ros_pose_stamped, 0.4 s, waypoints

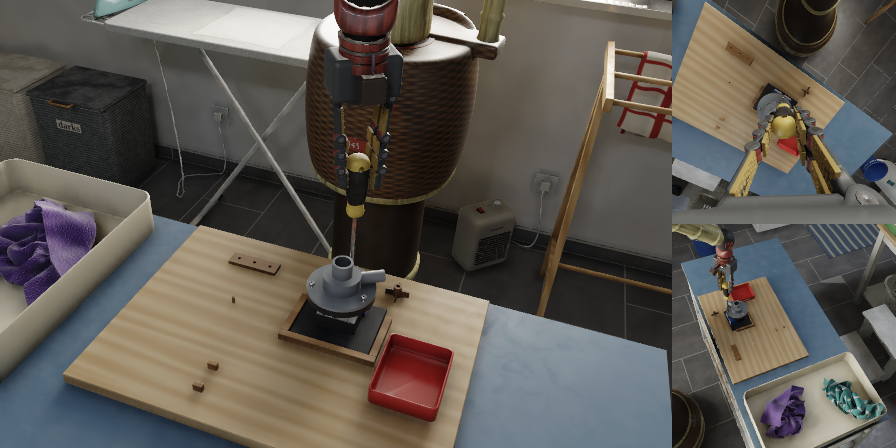R 567 165 286, -5 0 -100, -67 75 3, 31. Camera 1292 458 759, -74 -33 -59, -44 90 4
pose: {position: {x: 0.5670, y: 0.1646, z: 0.2864}, orientation: {x: 0.356, y: -0.934, z: -0.009, w: 0.022}}
gripper: {position: 0.0310}

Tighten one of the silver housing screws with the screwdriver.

pose: {position: {x: 0.5666, y: 0.1578, z: 0.2824}, orientation: {x: -0.125, y: -0.992, z: -0.011, w: 0.012}}
gripper: {position: 0.0000}
